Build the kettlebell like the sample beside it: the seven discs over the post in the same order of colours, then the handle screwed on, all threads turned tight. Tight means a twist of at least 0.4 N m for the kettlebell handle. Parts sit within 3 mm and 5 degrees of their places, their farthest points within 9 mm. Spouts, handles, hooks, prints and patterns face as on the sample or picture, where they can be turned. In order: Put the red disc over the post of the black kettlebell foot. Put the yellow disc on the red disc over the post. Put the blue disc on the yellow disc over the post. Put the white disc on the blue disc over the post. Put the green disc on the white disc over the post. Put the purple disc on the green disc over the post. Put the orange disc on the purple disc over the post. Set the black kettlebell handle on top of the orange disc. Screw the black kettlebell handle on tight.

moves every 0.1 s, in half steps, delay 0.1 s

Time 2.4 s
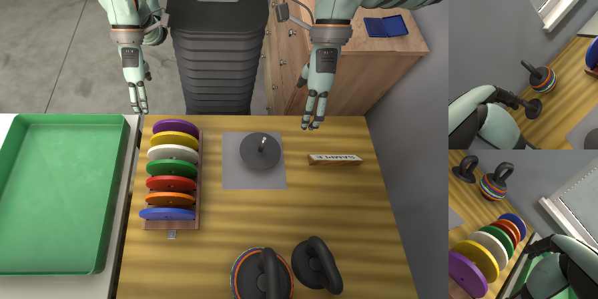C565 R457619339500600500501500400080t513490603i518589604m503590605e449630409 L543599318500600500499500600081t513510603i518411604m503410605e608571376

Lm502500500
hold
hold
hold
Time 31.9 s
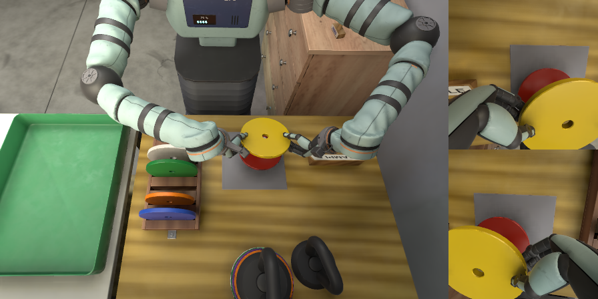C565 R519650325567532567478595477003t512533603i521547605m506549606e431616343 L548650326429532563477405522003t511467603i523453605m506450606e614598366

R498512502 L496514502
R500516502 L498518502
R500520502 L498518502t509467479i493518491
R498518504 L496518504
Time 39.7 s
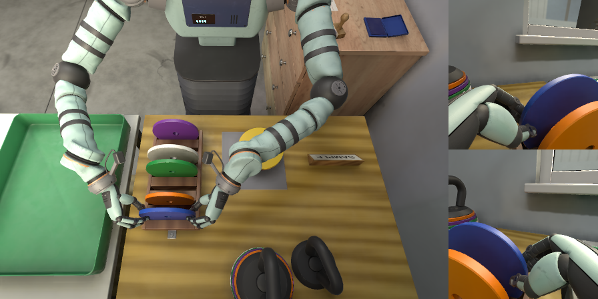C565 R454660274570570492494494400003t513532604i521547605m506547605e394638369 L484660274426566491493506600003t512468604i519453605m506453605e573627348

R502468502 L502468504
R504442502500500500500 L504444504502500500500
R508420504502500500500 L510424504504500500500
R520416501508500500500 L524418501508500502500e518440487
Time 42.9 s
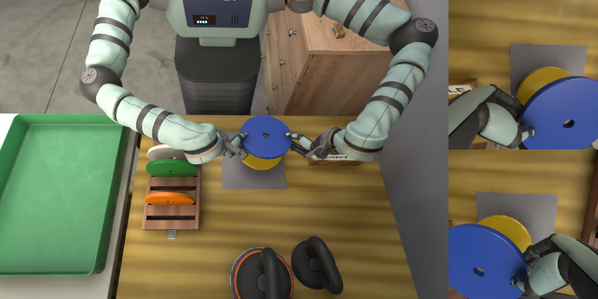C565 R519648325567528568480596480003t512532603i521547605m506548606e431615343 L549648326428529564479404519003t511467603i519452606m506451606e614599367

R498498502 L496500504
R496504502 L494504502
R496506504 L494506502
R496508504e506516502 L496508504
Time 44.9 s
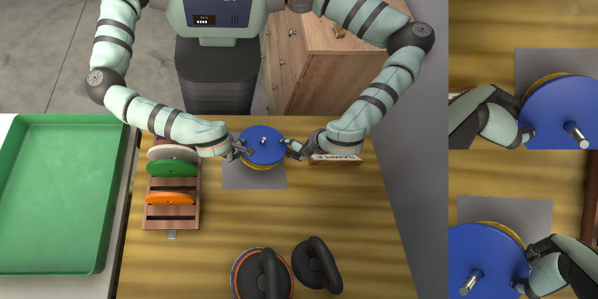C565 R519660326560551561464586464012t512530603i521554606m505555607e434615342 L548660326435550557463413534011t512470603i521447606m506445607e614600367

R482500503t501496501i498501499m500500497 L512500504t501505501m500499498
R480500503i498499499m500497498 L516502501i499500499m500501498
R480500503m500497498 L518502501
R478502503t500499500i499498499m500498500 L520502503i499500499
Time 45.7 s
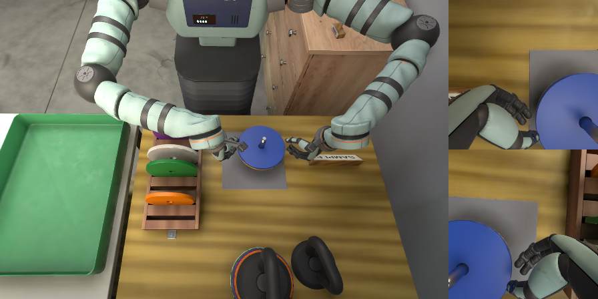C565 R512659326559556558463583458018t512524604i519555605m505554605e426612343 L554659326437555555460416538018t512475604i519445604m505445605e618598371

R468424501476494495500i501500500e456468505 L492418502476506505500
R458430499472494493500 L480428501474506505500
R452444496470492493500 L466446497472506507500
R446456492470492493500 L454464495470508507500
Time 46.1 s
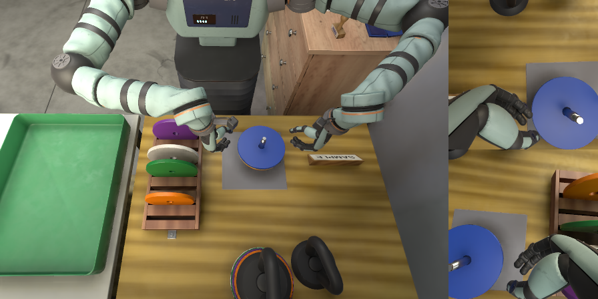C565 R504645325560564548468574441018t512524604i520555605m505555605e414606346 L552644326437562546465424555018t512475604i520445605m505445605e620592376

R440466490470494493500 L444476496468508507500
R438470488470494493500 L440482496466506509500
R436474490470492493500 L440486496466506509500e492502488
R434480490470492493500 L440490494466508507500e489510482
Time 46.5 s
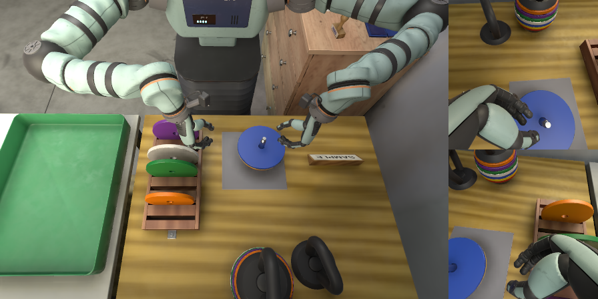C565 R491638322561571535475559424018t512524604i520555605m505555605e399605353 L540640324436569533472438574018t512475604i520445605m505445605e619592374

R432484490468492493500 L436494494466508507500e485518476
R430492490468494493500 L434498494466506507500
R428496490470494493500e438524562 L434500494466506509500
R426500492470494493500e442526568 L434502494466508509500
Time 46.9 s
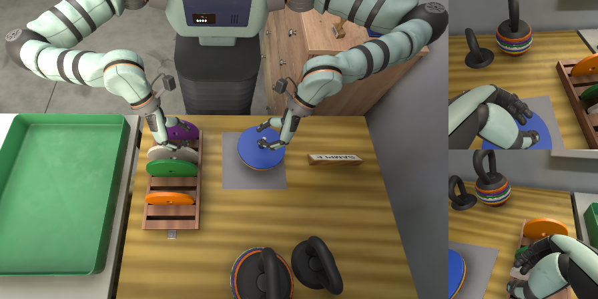C565 R476636319563575520482540410018t512524604i520555605m505555605e384609366 L525640321434572519480458589018t512475604i520445605m505445605e615597368

R426502492468494493500 L434502492466508507500
R428504494468494493500 L434504494466506507500
R432512496470492493500 L434508494466506509500
R436520498470492493500 L434518492468506507500
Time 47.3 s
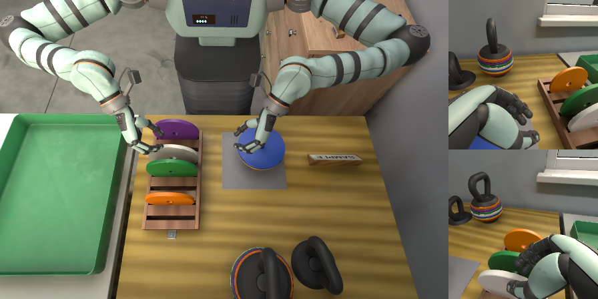C565 R459638316567574506489517402018t512524604i520555605m505555605e373612384 L510641319430571505487481597018t512475604i520445605m505445605e608607361

R444530498470494495500 L434530492472506507500
R460546501474496495500 L436540492476504507500
R474556503482496495500 L444548492480502505500
R488552502490498496500 L460540495484502503500
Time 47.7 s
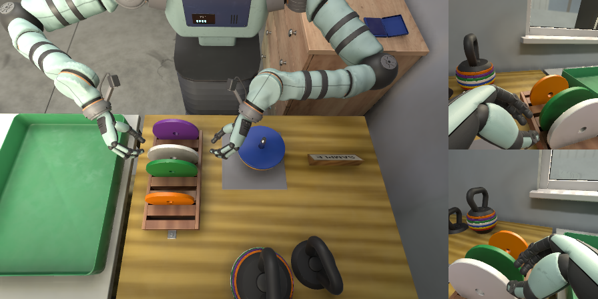C565 R448646315570571494494497400018t512524604i520555605m505555605e368617397 L495649317427568494492500600018t512475604i520445605m505445605e597623357

R500538502 L476526497490502502500
R506518504498500500500 L490512498
R504504504
hold
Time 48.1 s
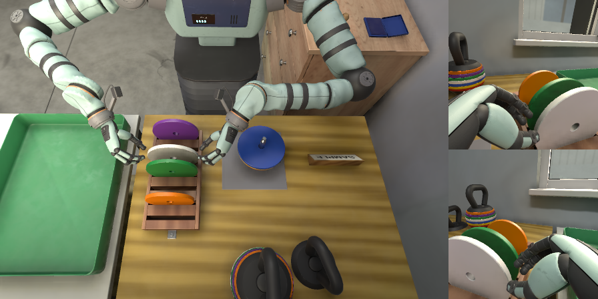C565 R448654315571570492495493400018t512524604i520555605m505555605e369621398 L490654316426566491493506600018t512475604i520445605m505445605e594629357

hold
R514510502 L488508502e486504494
R526522499 L474520501
R526524499 L474524501
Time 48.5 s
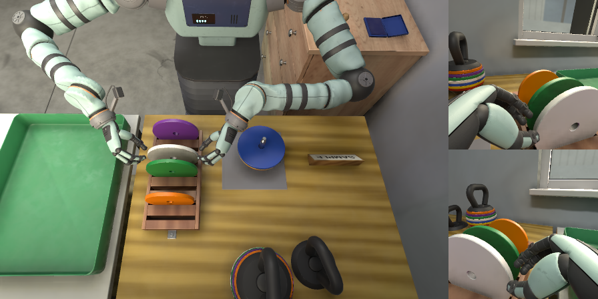C565 R449656315571570492495494400018t512524604i520555605m505555605e370626397 L488656316426566491493506600018t512475604i520445605m505445605e591630356

R524518501 L478518501
R516508503 L488508502
hold
hold
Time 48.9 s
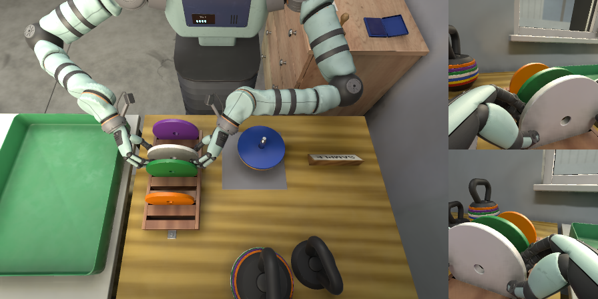C565 R453660315571570492495494400018t512524604i520555605m505555605e372630396 L484660315426566491493506600018t512475604i520445605m505445605e588633356

hold
Rt500502500i500499500m500497500 Lt500498500i500502500m500503500
Rt500504500i500497500m500495500 Lt500495500i500504500m500505500
Rm500495500 Li500504500m500505500
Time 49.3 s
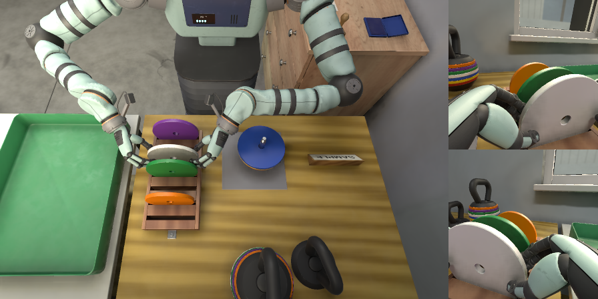C565 R453660315571570492495494400015t513526604i520554605m505552605e372630396 L484660316426566491493506600014t512474604i520447605m505447606e588633356

Rt500504500i500497500m500495500 Lt500496500i500505500m500506500
Rt500504500i500496500m500495500 Lt500496500i500505500m500506500
Rt500504500m500495500 Lt500496500i500505500m500501499
Rt500499500i500496500m500500499 Lt501493498i499503499m500504498
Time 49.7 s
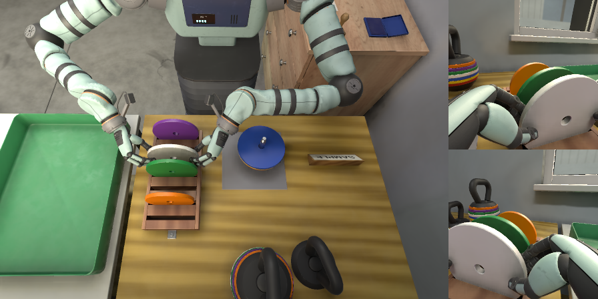C565 R453660315571570492495494400007t513529605i520550605m506548606e372630396 L484660315426566491493506600007t512471605i520451606m505451606e588633356

Ri500496500 Lt503477490i498510496m499512494
Ri500496500 Lt505465479i496517491m498519489
Rt501510497i499498499m500494498 Lt506462475i496520490m498521487
Rt503527489i497491495m499487494 Lt506462475i495520490m498522487
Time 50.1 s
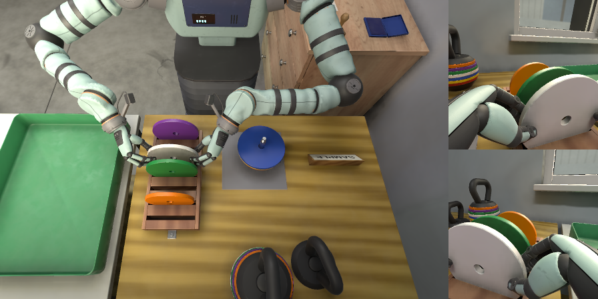C565 R453660315571570492495494400007t513528604i520547605m506548605e372630396 L484660316426566491493506600003t513468604i521452605m506452605e588633356

Rt505538478i496484491m498481490
Rt506539475i496481490m498480488
Rt506538476
Ri495482491
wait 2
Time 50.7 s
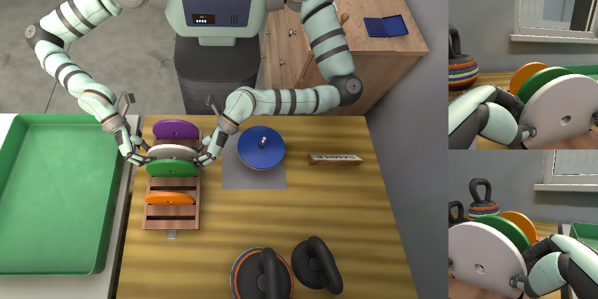C565 R453660315571570492495494400003t513531604i520547605m505547605e372630396 L484660316426566491493506600003t513468604i521452605m505452606e588633356

R500484502 L500484502
R502470502 L502470502
R504444502502500500500 L504444502500500500500e506462486
R510426502504500500500 L510426502502500500500e507444482
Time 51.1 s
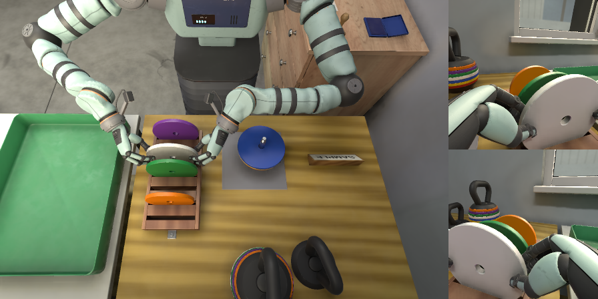C565 R453654315570571492494495400003t512531604i520547605m505547605e371626395 L484654315426567491493505600003t512468604i521452605m505452606e588629354

R522418497508502500500 L524420497508500500500e520434485
R536424489516502499500 L540424489516498499500e530428491
R553434480524502501500 L555434480524498499500e540422501
R565440474530502501500 L567442476530498501500e546420513
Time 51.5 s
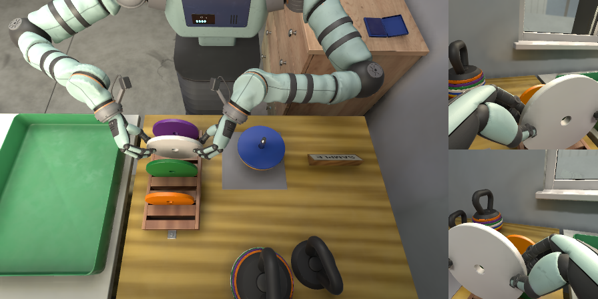C565 R461639312570571500493507400003t512531604i520547605m505547605e375618382 L491639313427568498492493599003t512468604i521452605m505452606e595614352

R571446478532502501500m498479487 L573446478532496501500
R574454488532504501500 L576452486534496499500
R574464500532504501500 L576466500534498499500
R574476512534504501500 L576476512534498499500
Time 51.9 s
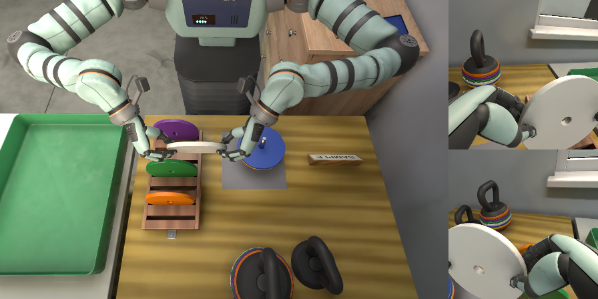C565 R477631309570570517491532406003t512531604i520547605m506547605e387612364 L508631310426566514489468594003t512468604i521452605m505452606e605600358

R573488522534504501500 L575488522536496499500
R573496528534502503500 L573498526536496499500
R571500530534502503500 L571504528536498497500
R567504528534502501500 L569506530536498497500
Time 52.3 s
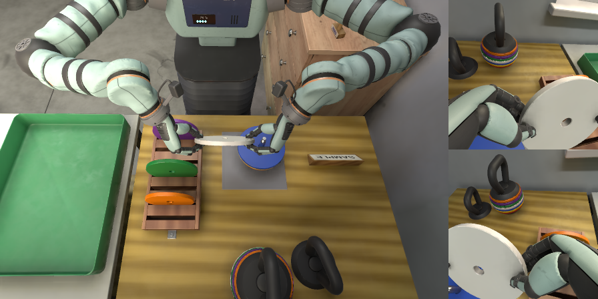C565 R493630315569564534488556418003t512531604i520547605m506547605e401607353 L524630315427561530486444582003t511468604i521452605m505452606e613595366

R563508526534502501500t507537477m497478486 L563510528536498497500t508463475i495521489m498523485
R559512526534504503500e563506470 L559514526536498497500
R553516524534504503500e559510476 L553518522536498497500
R547518521534502503500 L547522521538500497500
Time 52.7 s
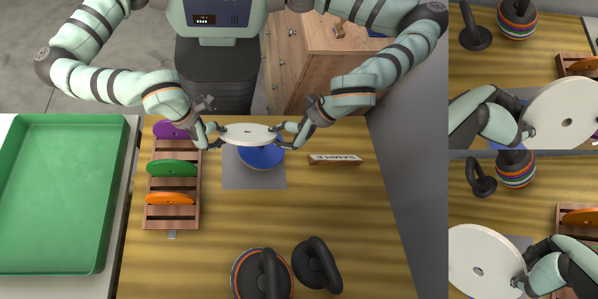C565 R507634320569554548485576437003t511532604i520547605m506548606e413607346 L537634321427552544484424563003t511467604i519452605m505451606e618593372

R541522519534502503500 L541526519538500497500
R535528517534502503500t508536477m497477484 L535530517536498495500
R528532513534502501500 L529534515536498495500t509464477
R522534511534500503500 L520538511536500495500
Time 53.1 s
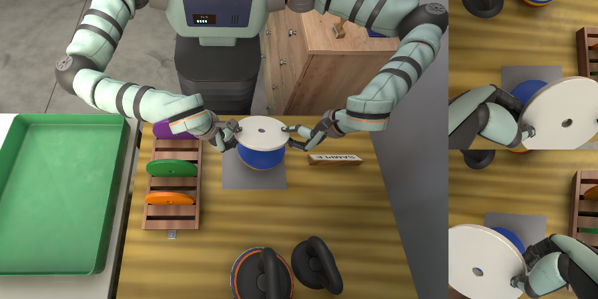C565 R515641324568540561483590460003t511532604i520547605m506548606e424609343 L546640324427539556482410540003t511467604i519452605m505451606e617595371

R514532510530500503500 L514538510532500495500
R508528508524502501500 L508534508528500497500
R504520506518502501500 L502524506520500497500
R502510504510500502500 L500512506510500498500
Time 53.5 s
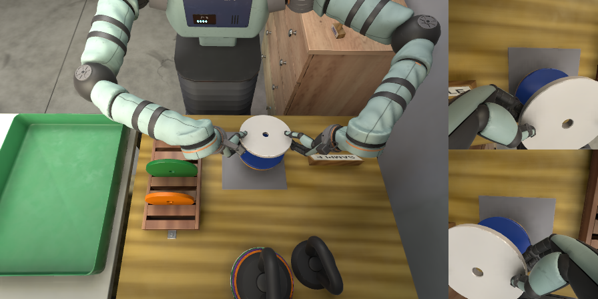C565 R518648325568529568481596479003t512532603i520547605m506548606e430614343 L548647325427528563481404520003t512467604i519452605m505451606e614599367

R500502504504500500500 L498504506504500498500
R498496504500500500500 L498500504502500498500
hold
Rt508535478i496481490m497476483 L496498504
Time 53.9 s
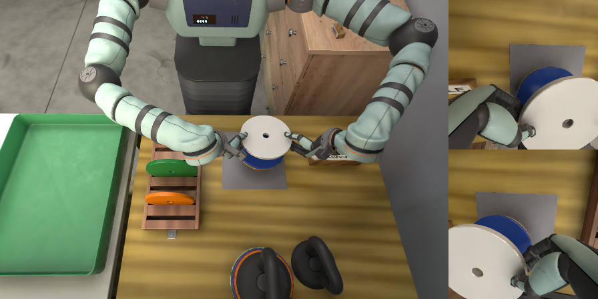C565 R518648325568527568481596481003t512532603i520547605m506548606e431614343 L549648325428527564480404518003t512467604i519452605m505451606e614599366

hold
R496500504 L494500504
R494504504 L494504504m498524484
R494506504 L494508504
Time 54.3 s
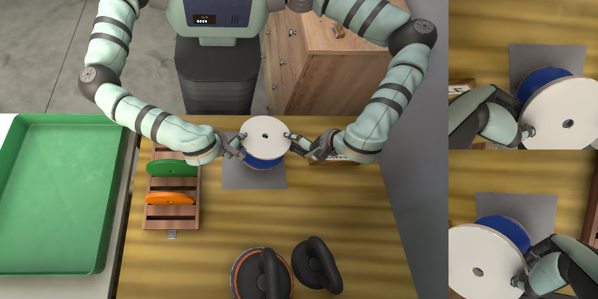C565 R518649325568527568481596480003t512532603i519548605m506548606e430615343 L548649326428527564480404518003t512467604i519452605m505451606e613600366

R496508504 L496510504
R498512502 L498514502
R498516502 L498516502
R498520504 L498518502
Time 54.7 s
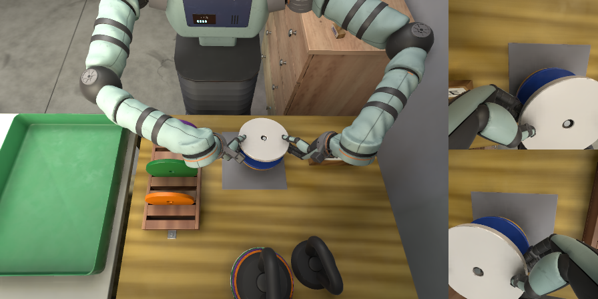C565 R518653325568527568481596480003t512532603i519548605m506548606e431617344 L548653325428527564480404518003t512467604i519452605m505451606e613602366

R498518504 L498516504
R498508502 L498508504
Rt508534479m498475482
hold
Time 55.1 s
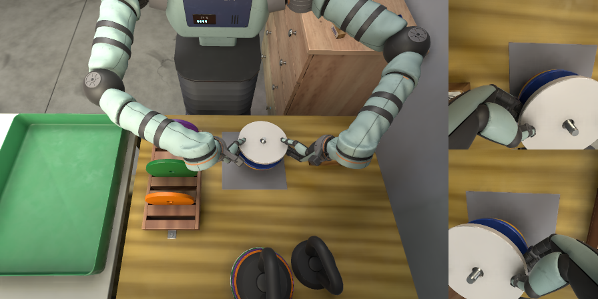C565 R518657325568527568481596480003t512532603i519548605m506548606e431619344 L548657325428527564480404518003t512467604i519452605m505451606e613604366

hold
R498496504494500506500t504519492i499490496m499486492 L496496504494500492500t505480491i498512495m499514493
R500498504488500512500t500501500i500499500m501500500 L494496504488500486500t499500500i500501500m500501500
R500496506483500519500t500499500i500501500m501501500 L494496504483500483500t500501500i500499500m500499500
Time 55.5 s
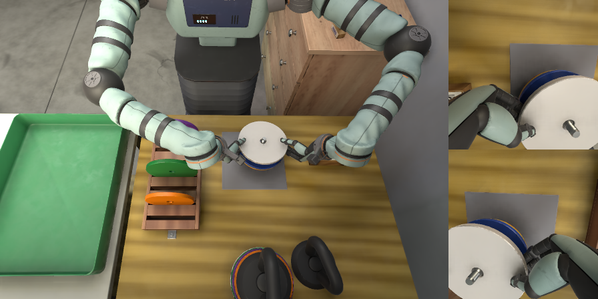C565 R518657325566533567477594476005t511532604i519549605m503550606e431617343 L548657325429533562475406522005t511467603i520450606m505449607e613602366

R500496508479500521500t501498500i499501500m502500500 L494496506481500479500t500503500i500500499m500500499
R498496508479500521500t501497500i499500499m501499499 L496496508481500477500t501503500i499500499m500500499
R496496506483500519500t500496500i499500499m500500499 L498498506481500479500t501503500i499499499m500499499
R490498504488500510500t500494500i500503499m500502498 L506500504t501507500i500496499m500496498
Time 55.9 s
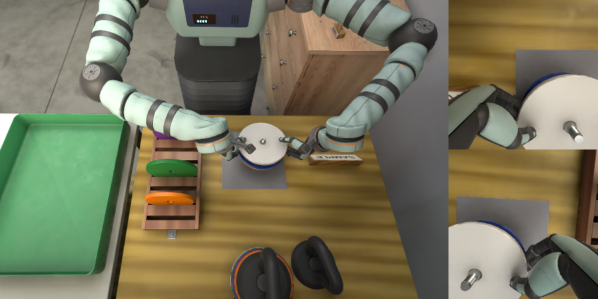C565 R518658326560553561463585463012t512529603i519553606m506554607e433611342 L548658326436553556461415535010t511470604i519447606m505448607e614599367

R484500503i501503499 L512502504498500496500t501506501i500495500
R480500501t501496501i501502499m499500497 L514502504i501496500m500498498
R478500501i501501499 L516500501
R478502501i501501500m500499500 L520502501i501497500m500500499
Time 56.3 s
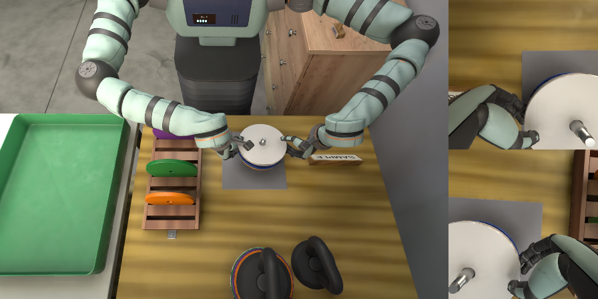C565 R514659326559555559462584461019t512524604i520557605m505555604e430611342 L551659326437554556460416536019t512476604i520445605m505444605e615598368

R478498503 L522500501498500500500m500501500
R482482503496500500500i500499501 L516482501494500500500m500502500
R484464503488498498500i500497500 L504458504490502502500i500500501
R474444501478494495500e464480505 L496436502482504505500i500503500
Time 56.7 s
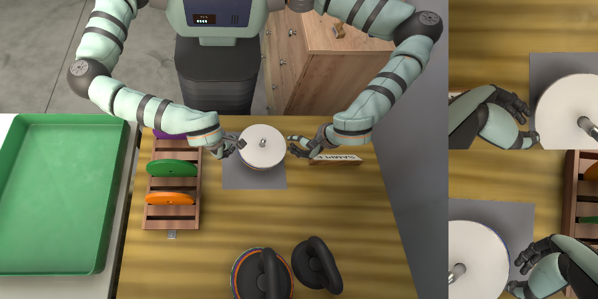C565 R511656325559557557462582457019t512524604i520556605m505554605e426608343 L554656326437556554461417540020t512476604i520442605m505445605e618596371

R462432497472492493500i500498500 L488426500474506505500
R454436491470494493500 L474436497470506505500
R450448486470494493500 L462452493470508507500
R445460480470492493500 L452468488470508507500
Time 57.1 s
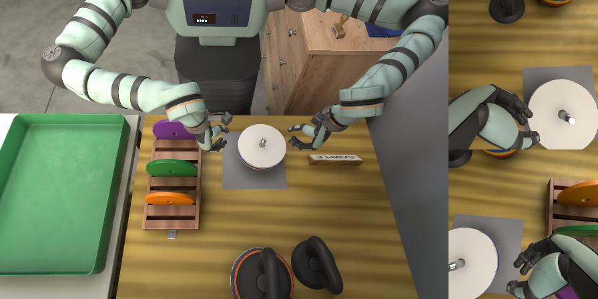C565 R501643323560566546469572437018t512524604i520555605m505554605e413603346 L549643325437564544466427559018t512476605i520445605m505446605e620591375

R441470476470492493500 L446480486468506507500
R439474474470494493500 L442484486466506509500
R439474476470494493500 L440486488466508507500
R435480478470492493500 L438490488466508507500
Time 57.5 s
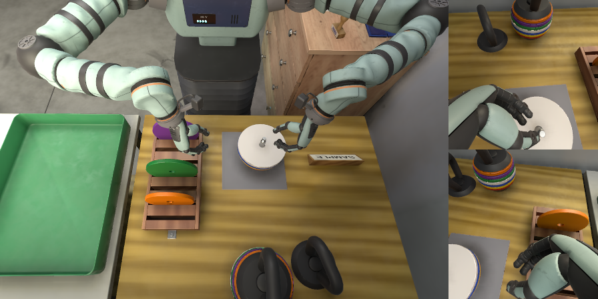C565 R488638316561572533476556421018t512524604i520554605m505554605e400603353 L537640321436570531474442577018t512476605i520445605m505446605e618593372

R433486478470494493500e443524542 L435494484466506509500
R431492478470494493500 L435500482466506507500
R429496478470494493500 L435502482468508507500
R427498480468494493500 L435502482466508509500
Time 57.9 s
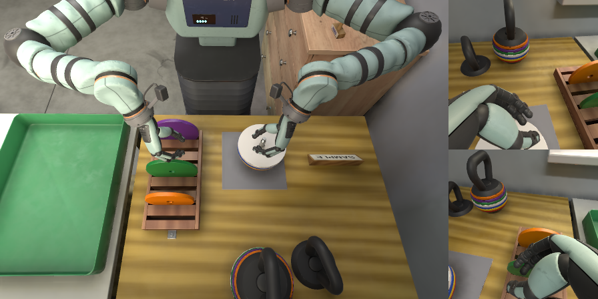C565 R475636311563575520483539410018t512524604i520554605m505554605e389607361 L524640316434573518480460589018t512476604i520445605m505446605e615597368

R427502482468494493500 L435502484466506509500
R429508484470494493500 L436504486466506507500
R432514486470492493500 L435508484468506507500
R438522490470494495500 L435522482470506507500
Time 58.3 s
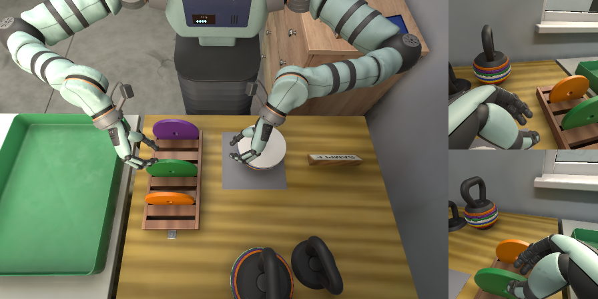C565 R459638307567574506489517402018t512524604i520554605m505554605e378610375 L509641312430571504488482598018t512476605i520445605m505446605e608606361

R446530496470494495500 L435534480472506507500
R462546501474494495500 L439544482476504505500
R478556503482496495500 L445550484480502505500
R492550502490498496500 L460540489486502504500e462548495
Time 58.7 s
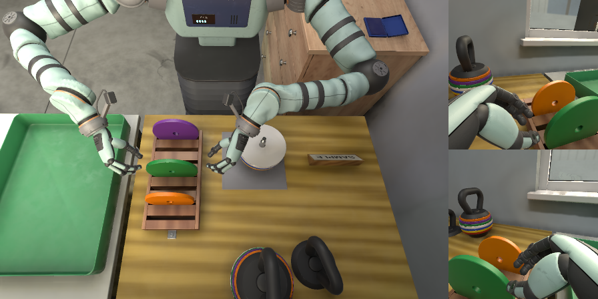C565 R448648305570571493494496400018t512524604i520554605m505554605e371618389 L493651307427568493493503600018t512476605i520445605m505446605e595624356

R500538502 L476526493492500502500e476526497
R504518504 L492512498e486514498
Le496506500
R502496502
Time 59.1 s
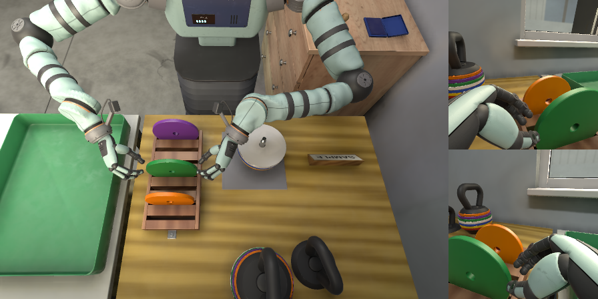C565 R448654305570570492495494400018t512524604i520554605m505554605e372621390 L490654306426567491493506600018t512476604i520445605m505446605e592628355

hold
R504500502 L500500500
R514510502 L488510500
R526522501498500500500 L476520501
R528524503 L474522501
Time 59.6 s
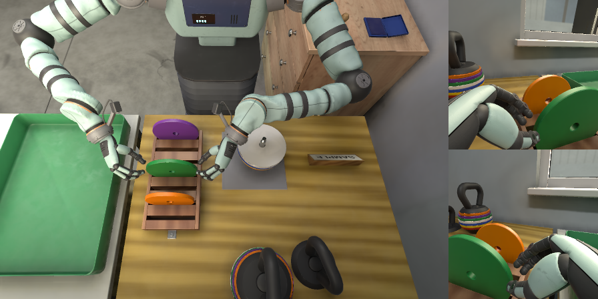C565 R450656305570571492495494400018t512524604i520554605m505554605e373625389 L488656305426567491493506600018t512476605i520445605m505446605e589630355

R524518503 L478516503
R514508504 L488508504
R506500502
hold
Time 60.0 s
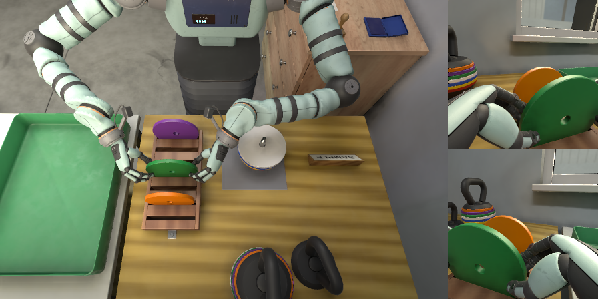C565 R453660305571570492495494400018t512524604i520554605m505554605e375629388 L484660305426567491493506600018t512476605i520445605m505446605e586633355

hold
Rt500503500i500497500m500498500 Lt500497500i500502500m500502500
Rt500505500i500495500m500495500 Lt500495500i500504500m500504500
Ri500495500
Rt500505500i500495500m500495500 Lt500495500i500504500m500504500
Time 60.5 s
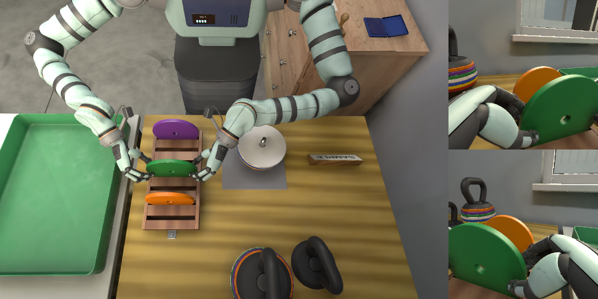C565 R454660305571570492495494400012t513527605i520551605m505551605e375629388 L484660305426567491493506600013t512473605i520447605m505448605e586633355

Rt500505500i500495500m500495500 Lt500495500i500504500m500504500
Rt500501500i500494500m500495500 Lt500495500i500504500m500502500
Rt502515495i498493497m499494497 Lt500499500i499500500m500501500
Rt504530485i496486493m499487492 Lt502483493i498507497m499507496
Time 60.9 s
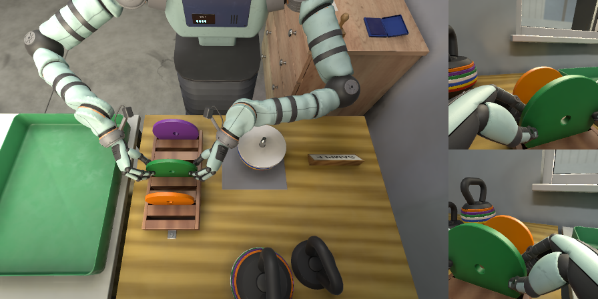C565 R453660305571570492494494400007t512529605i521548606m506548606e375629388 L484660305426567491493506600007t512470605i521450605m506450605e586633355

Rt506540474i495481489m498483488 Lt504469483i497514493m499514492
Lt506461474i496520490m498520488
Rt506538475i496479489m497481488 Lt506463475
Li496520490
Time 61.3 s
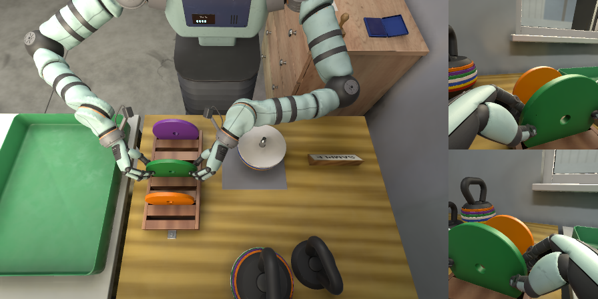C565 R454660305571570492495494400003t513532604i520547605m507548605e375629388 L484660305426567491493506600003t513467604i521451605m507451605e586633355

hold
hold
hold
R500484504 L502484502
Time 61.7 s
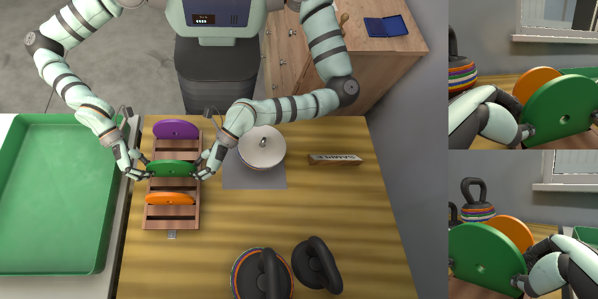C565 R454660305571570492494494400003t513532604i520547605m505548605e375629388 L484660305426567491493506600003t512467604i518451605m506451605e586633355

R502468504 L502468502
R504444502502500500500 L506444500
R510426502504500500500 L512428502502500500500e511446484
R522418497508502500500 L524422497510500500500
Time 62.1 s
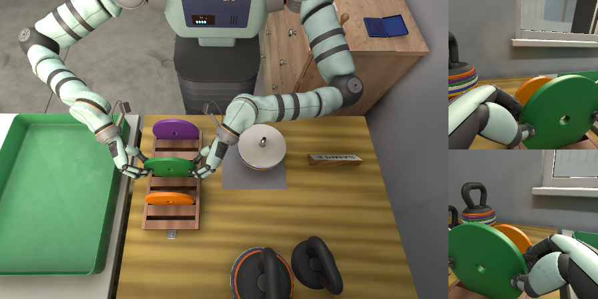C565 R454651305570571493494496400003t512532604i520547605m505548605e374624386 L484651305426567491492505600003t512467604i518451605m506451605e587626352

R536422491514502500500 L540422491518500499500
R551432482524502501500 L555430482524498499500
R565440480530502501500 L567440478530496501500
R572446484532502501500 L575448482532496501500
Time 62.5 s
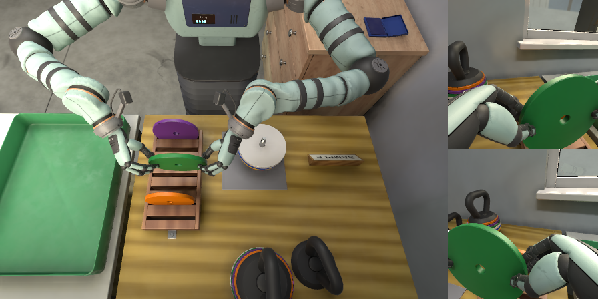C565 R465637301570571504492513401003t512532604i520547605m505548605e381616372 L495637301426568502491487599003t512466604i518451605m506451605e594610352

R574454494532504501500 L578454491534496499500t507464477m498521488
R574466510532504501500 L578464507534496499500
R575476524534504501500 L577474524534496499500
R573488536534504503500 L577486536536496497500
